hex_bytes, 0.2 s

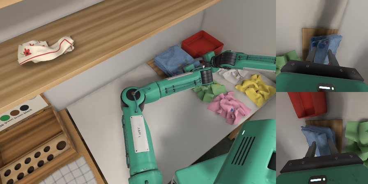R 301 850 795, -50 66 56, 37 75 -55, 42. L 193 849 719, -36 67 65, -38 -74 55, 42. Base. Camera 938, -5 81 58, 100 7 0

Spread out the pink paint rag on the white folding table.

7EE88B7497E47F07EB9D17EB7707558008008009E7800800800
